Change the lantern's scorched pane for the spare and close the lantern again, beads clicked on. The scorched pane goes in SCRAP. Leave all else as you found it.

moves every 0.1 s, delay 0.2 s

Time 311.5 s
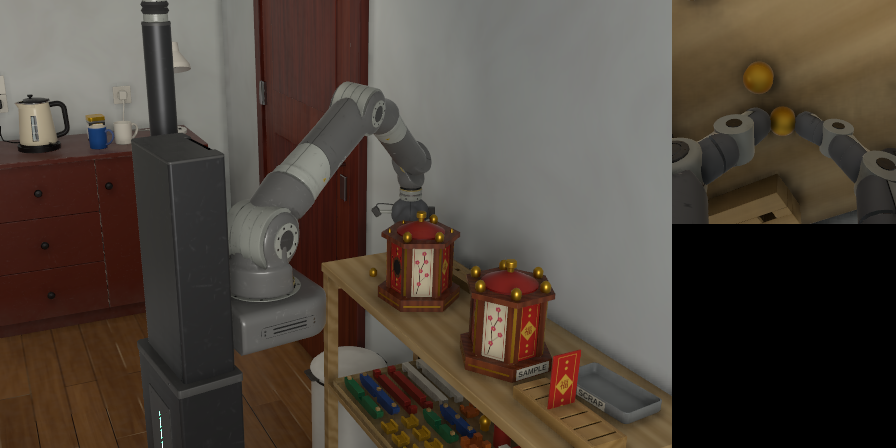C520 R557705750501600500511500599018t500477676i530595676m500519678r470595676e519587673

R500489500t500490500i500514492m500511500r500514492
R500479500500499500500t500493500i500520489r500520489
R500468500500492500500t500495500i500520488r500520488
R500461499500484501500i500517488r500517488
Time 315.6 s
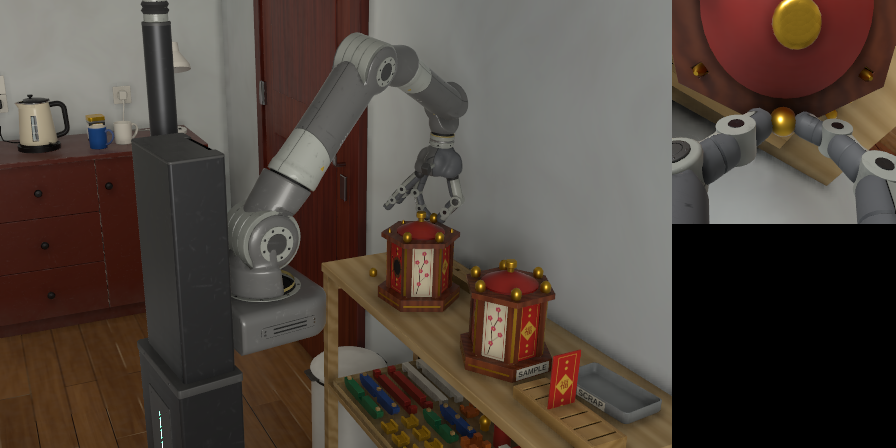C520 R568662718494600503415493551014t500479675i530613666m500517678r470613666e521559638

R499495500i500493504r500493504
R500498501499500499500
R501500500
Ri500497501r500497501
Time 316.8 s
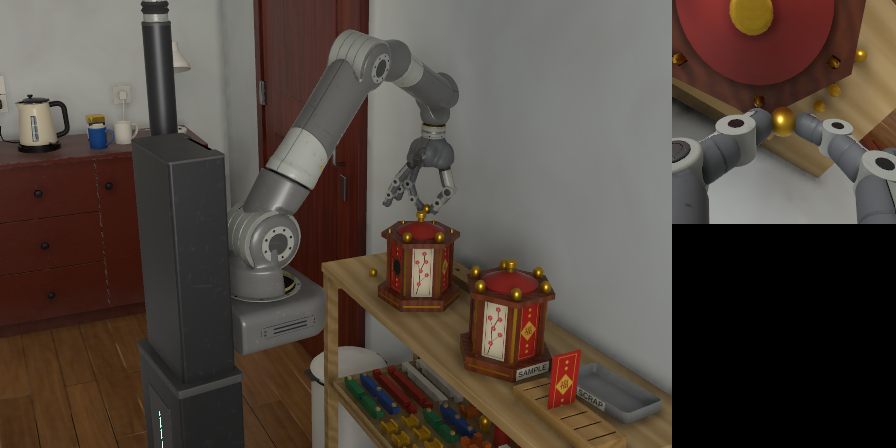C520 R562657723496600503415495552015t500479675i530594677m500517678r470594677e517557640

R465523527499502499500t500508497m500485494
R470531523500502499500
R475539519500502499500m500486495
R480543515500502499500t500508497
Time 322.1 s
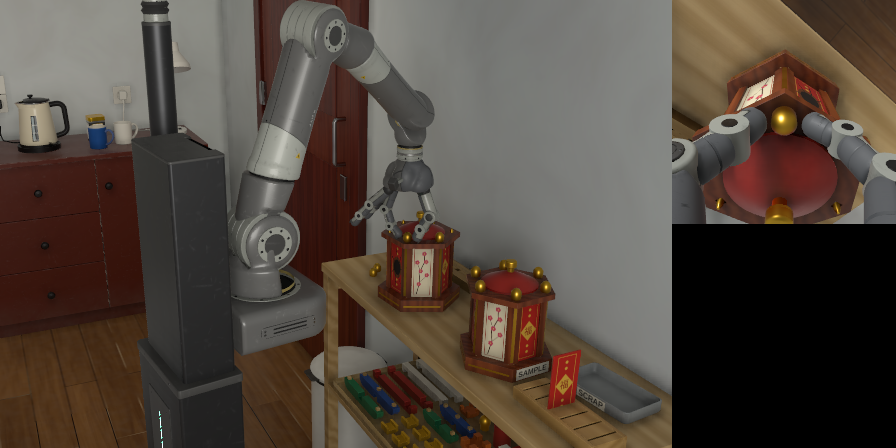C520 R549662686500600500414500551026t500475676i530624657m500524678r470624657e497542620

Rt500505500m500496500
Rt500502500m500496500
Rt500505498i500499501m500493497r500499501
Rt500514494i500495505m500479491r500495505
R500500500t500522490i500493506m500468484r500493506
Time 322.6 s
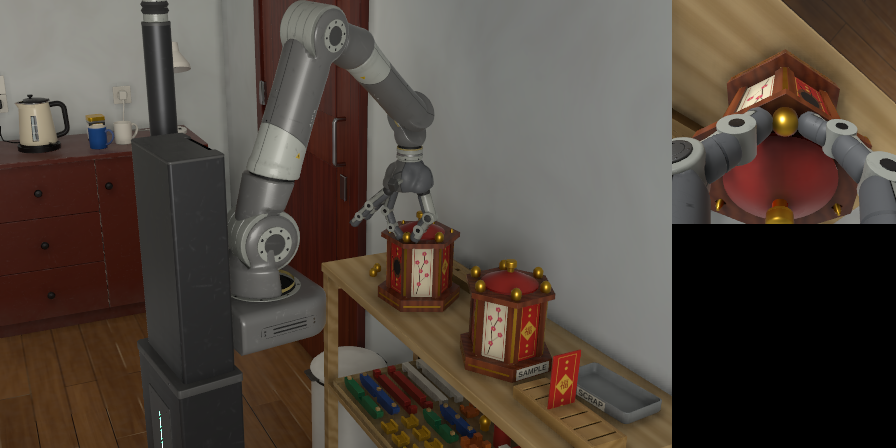C520 R549662686500600500414500551018t500479676i530624657m500520678r470624657e497542620

R501498500502500503500t500523489i500493506m500466482r500493506
R501497499504500507500t500524489i500492506m500465482r500492506
R502496499504500507500i500492506r500492506
R501497499503500506500t500523490i500492506r500492506
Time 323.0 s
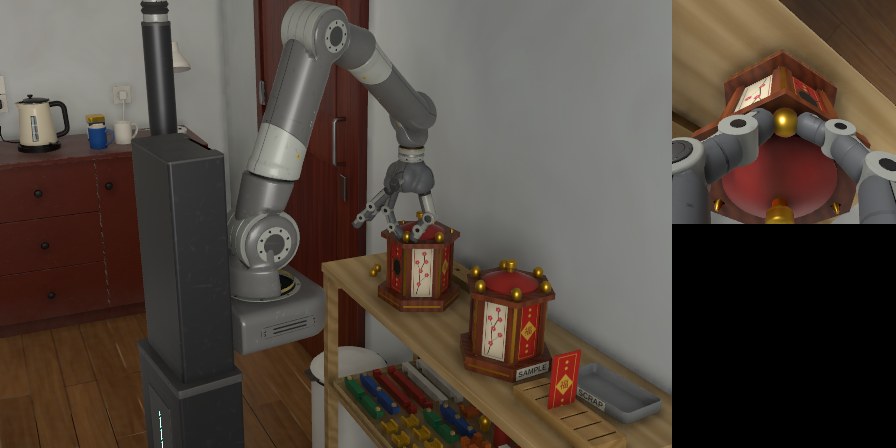C520 R549662686499600501414498551014t500481675i530618662m500519677r470618662e497542620

R500495500501500501500i500492505r500492505
R499494500498500496500i500492505r500492505
R499495500498500496500
Ri500494503r500494503
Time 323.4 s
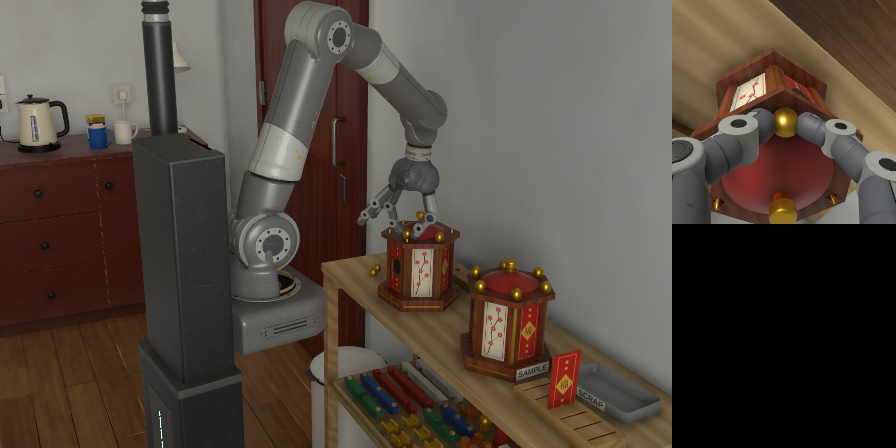C520 R549660686492600504414491551014t500481675i530608670m500519677r470608670e499542619

hold
Ri500496502r500496502
R498499502t500520491i500495502m500468485r500495502
R493492512500504500500t500516494i500495502m500474489r500495502
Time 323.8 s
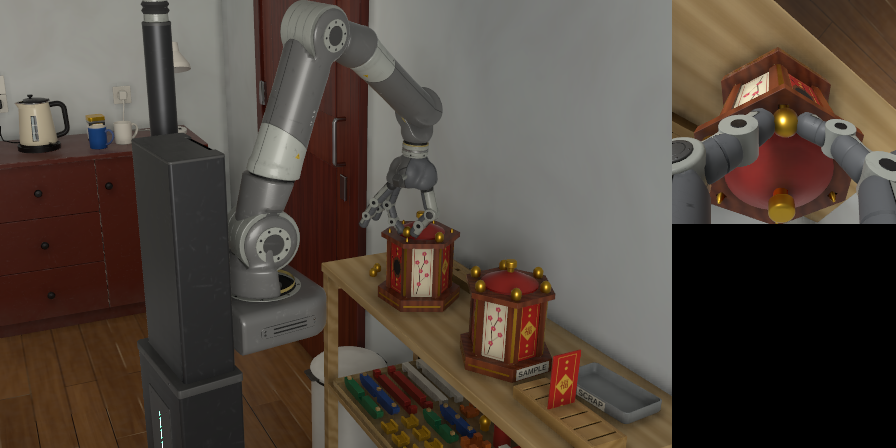C520 R549659686495600503414494551014t500481675i530601674m500519677r470601674e497541619

R488486525499509499500t500513495i500496502m500478491r500496502
R481490537499512499500t500511496i500497501m500481493r500497501
R477498544499513499500t500510496m500483494
R476504547499513499500t500509497m500485495
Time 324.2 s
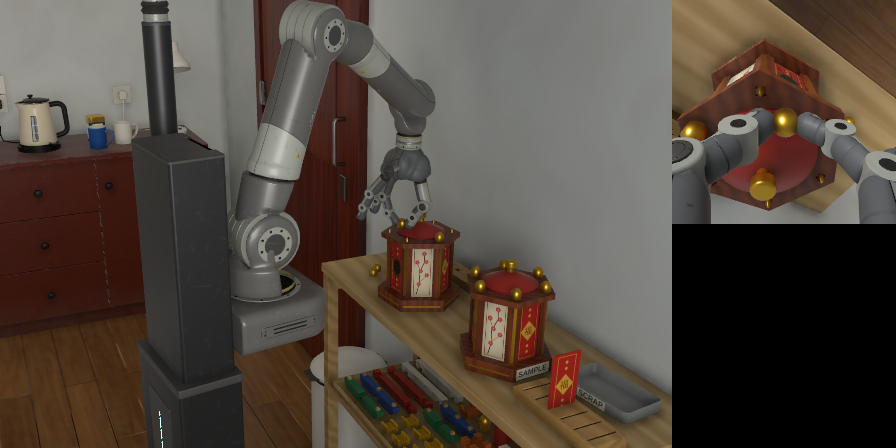C520 R545655694496600503419495559015t500481675i530596676m500519677r470596676e496541620

R475507547500513499500m500486495
R475512546500514499500t500508497
R477519543500514500500m500487495e504514533
R480528538500513500500t500507497
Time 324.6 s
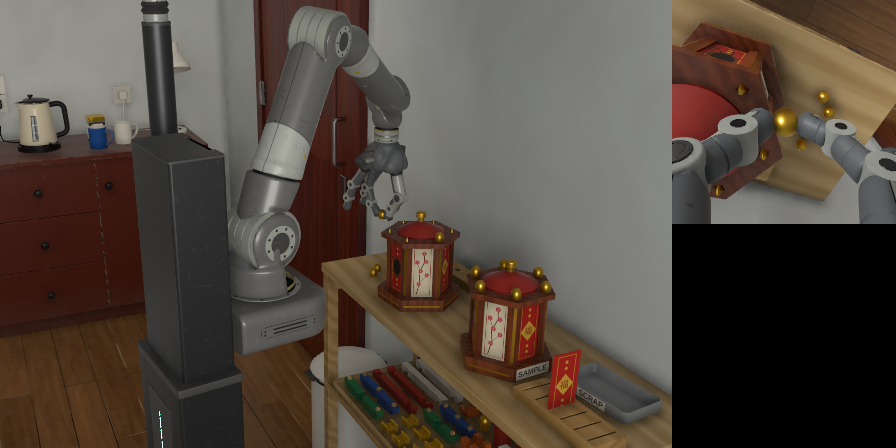C520 R535658714498600502433497574016t500481675i530594676m500520678r470594676e499545630

R483536533500513499500
R487543526500514499500t500507498m500488496
R490548520500514499500
R494551514501513499500
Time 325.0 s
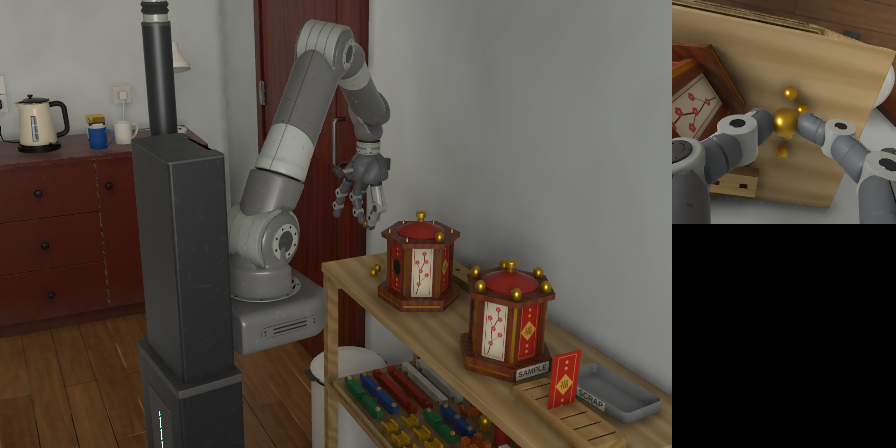C520 R526671731499600501450499587016t500480675i530594676m500519678r470594676e501553646

R496551509501513499500
R498547504500512500500
R500542502500510500500
R501529500501506500500
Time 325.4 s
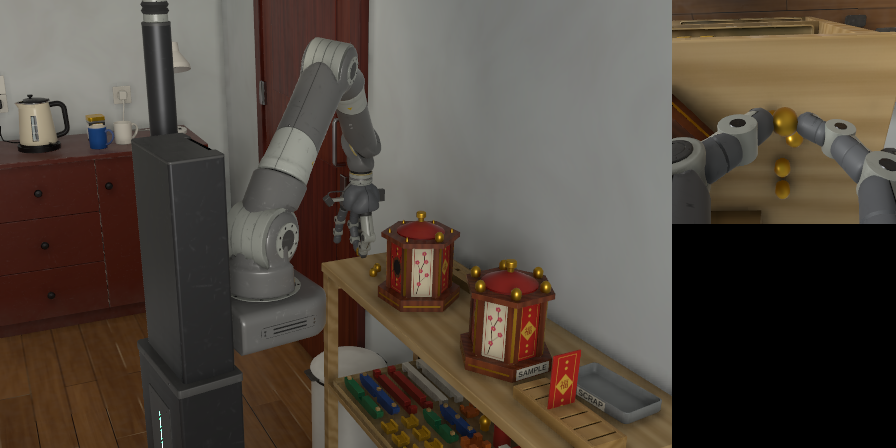C520 R523693737500600500469500595016t500480676i530594676m500520678r470594676e504563659

R500517499
R500508498
R500504499
R501501500
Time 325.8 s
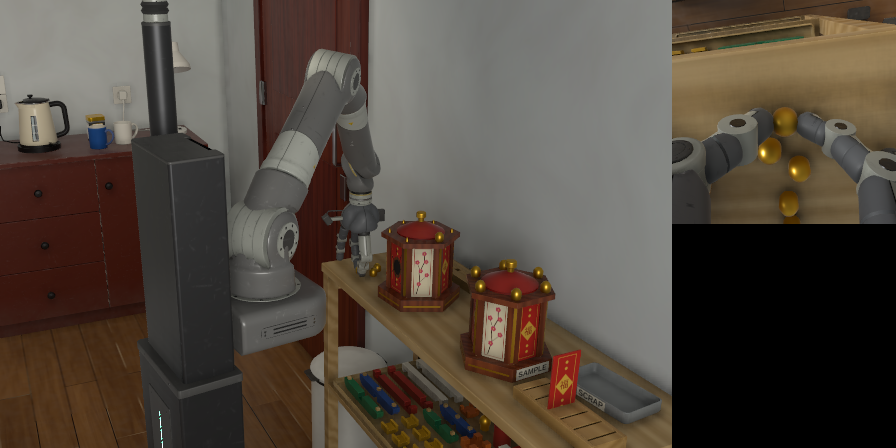C520 R523704737500600500477500597016t500480676i530594676m500520678r470594676e505569666

hold
hold
hold
Rt500504499m500494498
R500500500t500499500m500499500
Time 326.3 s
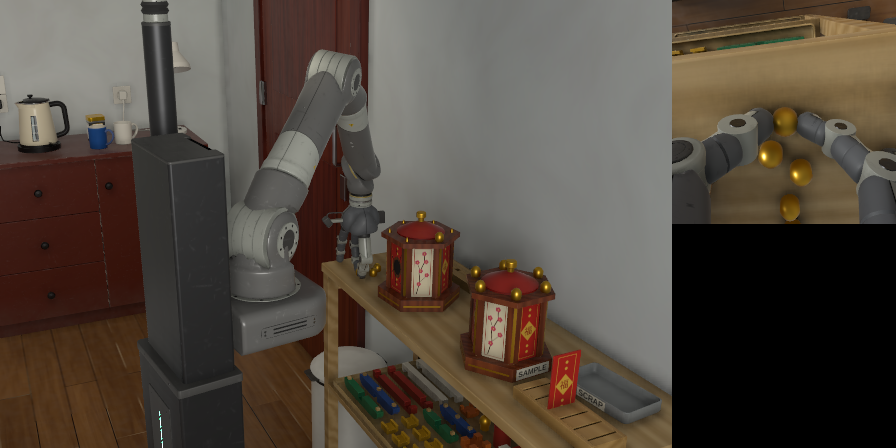C520 R523705737500600500476500597016t500480676i530594676m500520678r470594676e506569666

Rt500498500m500501500
Rt500497500m500503500
R500499500t500497500m500504500
R500497500t500492500i500509496m500508500r500509496
R500489500t500490500i500519490m500508500r500519490
R500479499500501500500i500520489r500520489
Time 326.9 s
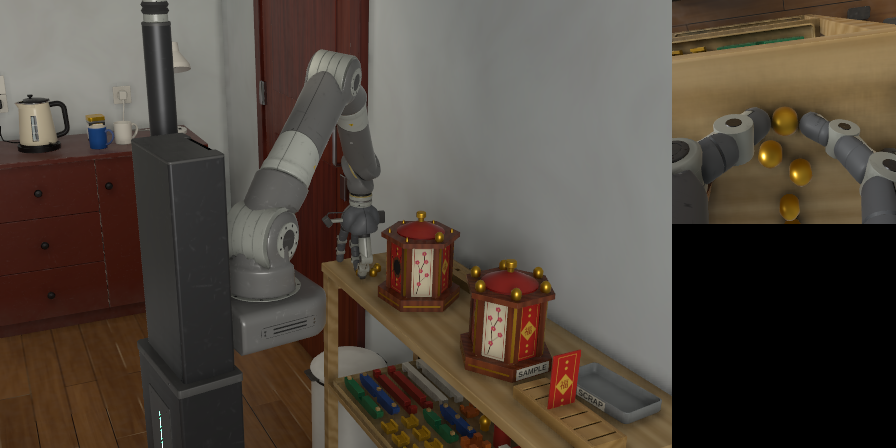C520 R523705737500600500476500597022t500477676i530594676m500523678r470594676e506569666

R501466499500507500500i500518488r500518488
R501456499500514500500i500513490r500513490
R502451497499517500500i500509493r500509493
R504450495499517500500i500505495r500505495
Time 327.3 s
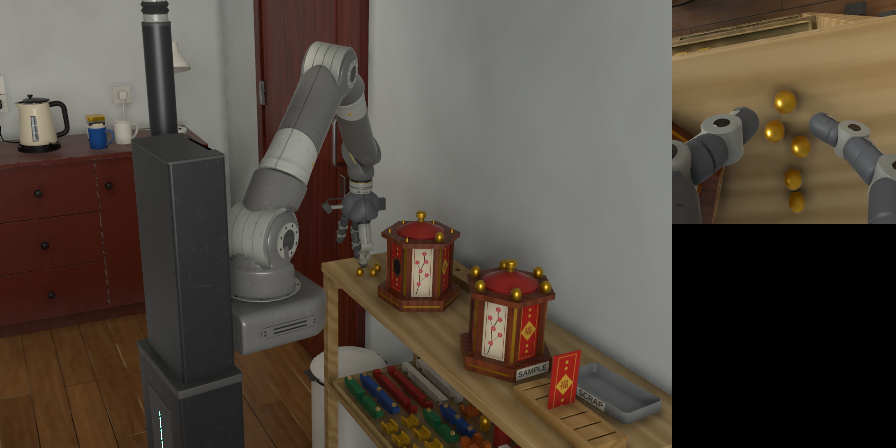C520 R523693737500600501484499599039t500468676i530617664m500530678r470617664e504565662

R507450493499517500500i500503498r500503498
R509451490499517500500
R512453486500517500500
R516455482500518500500
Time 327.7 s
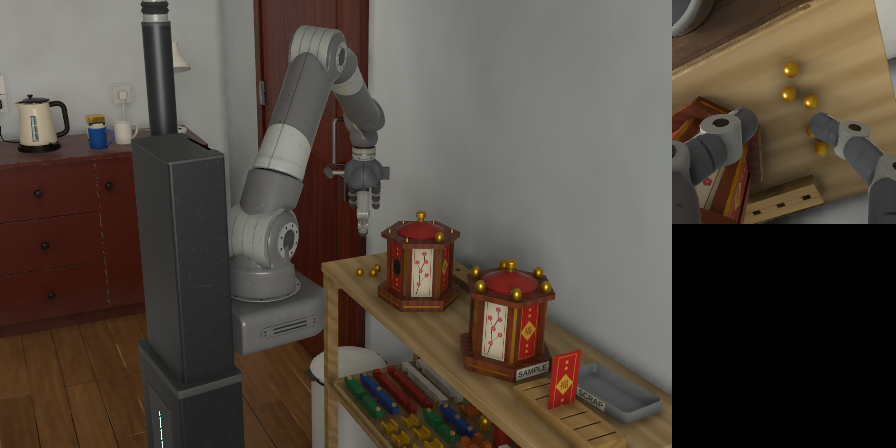C520 R526671734500600500510500599040t500467676i530624657m500531678r470624657e498556653

R521460477499518501500
R525466473499517500500
R528474469499517500500
R530481465499517500500
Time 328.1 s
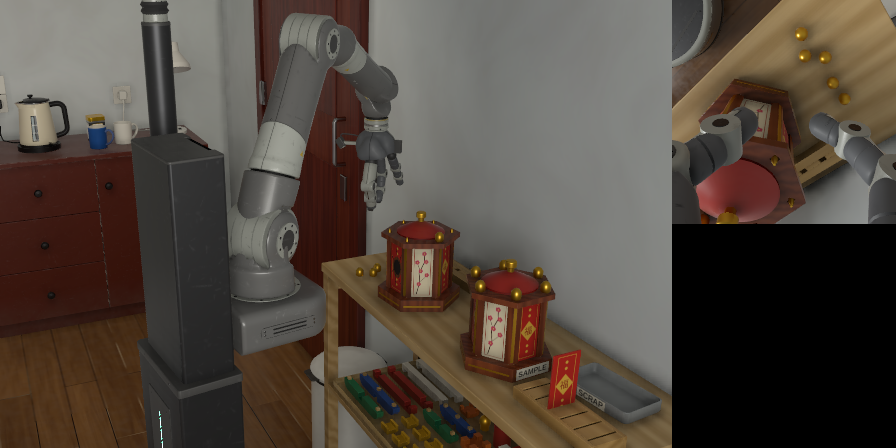C520 R533652725500600500537500593040t500467676i530624657m500531678r470624657e494549643

R533488463500517500500
R534494462500517500500
R534498461499517500500
R533502462499517500500
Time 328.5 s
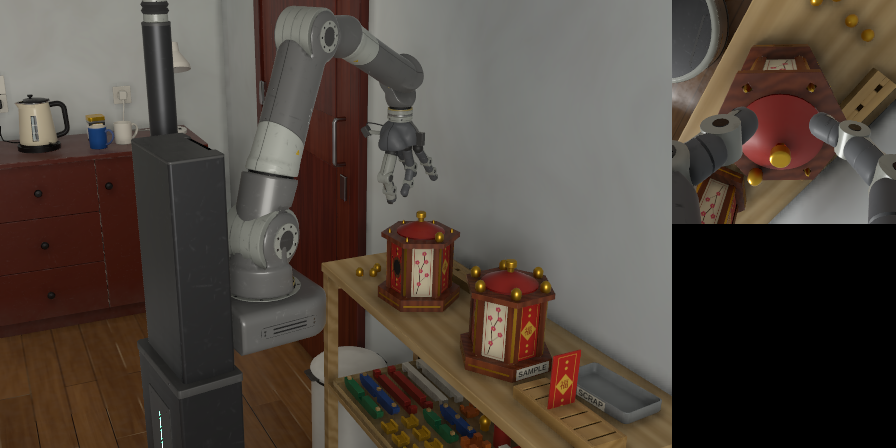C520 R545645712500600500557499582040t500467676i530624657m500531678r470624657e493544633

R533507463500517500500
R531512465500517500500
R525521472499516500500
R516526482499513500500
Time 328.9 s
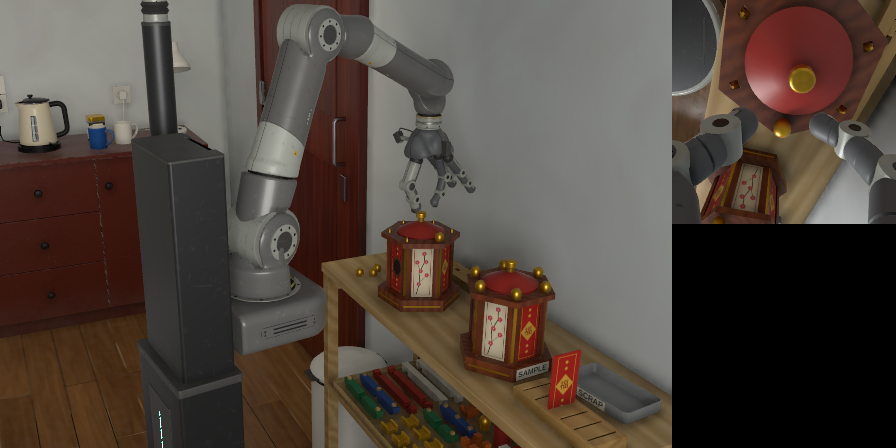C520 R560646695500600500577500564040t500467676i530624657m500531678r470624657e495543628

R507518492500507500500
R502506497500502499500
hold
hold
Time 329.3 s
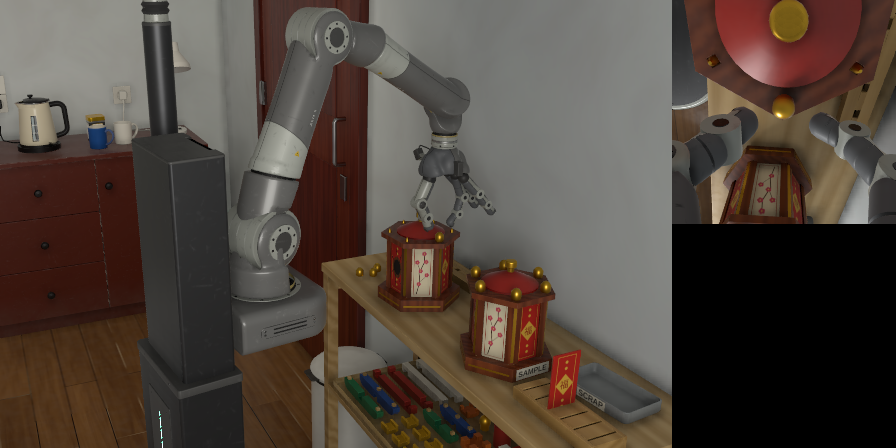C520 R568655686499600500588500548040t500467676i530624657m500531678r470624657e499545629

R500510501t500505500m500495500
R500519500t500506500
R500518500m500495500
R500511500t500506500m500495500
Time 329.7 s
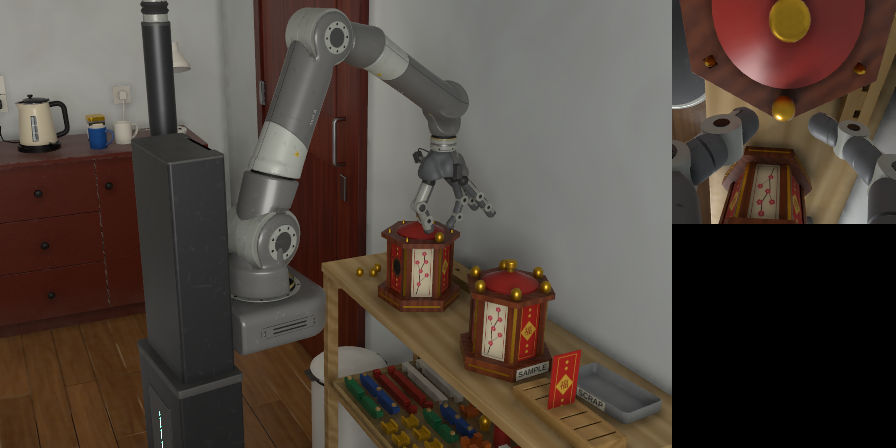C520 R568658686500600500587500548036t500469676i530624657m500528678r470624657e499545629

R499506500t500506500m500495500
Rt500506500m500495500
Rt500506500m500495500
Rt500506500m500495500
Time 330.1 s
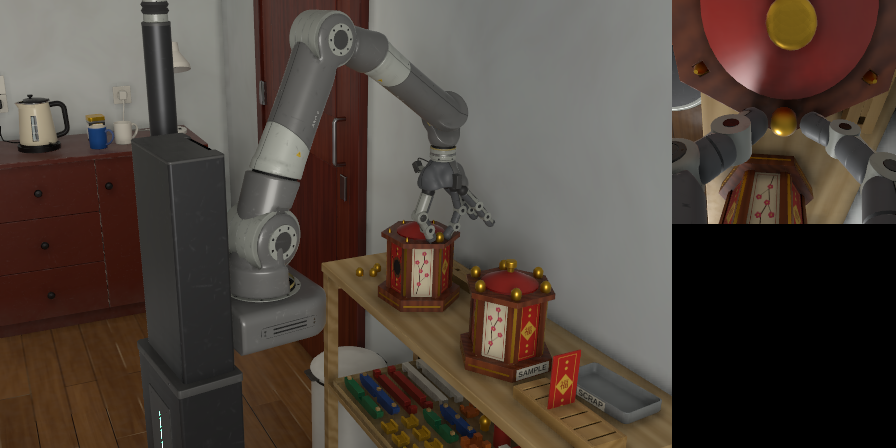C520 R568662686500600500588500548023t500476676i530624657m500522678r470624657e500546631

Rt500501499m500499499
Rt500509496i500497503m500485494r500497503
Rt500518492i500493506m500472487r500493506
Rt500524489i500493506m500464481r500493506
R500498499502500497500i500492506m500465482r500492506
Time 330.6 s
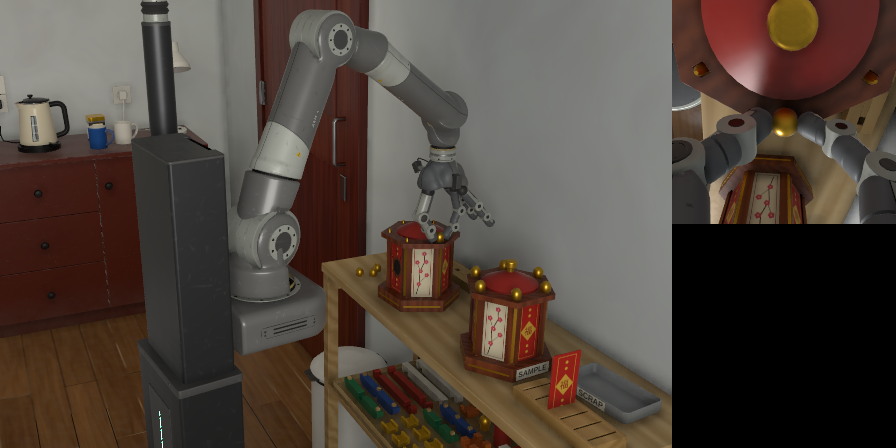C520 R568662686500600500587500548017t500479676i530624657m500520678r470624657e500546631

R499497499504500494500t500524489i500492506m500465482r500492506
R498496499504500493500t500518492i500492506m500472487r500492506
R499496499503500494500t500513495i500492505m500479492r500492505
R500495500500500499500t500510497i500492505m500483494r500492505
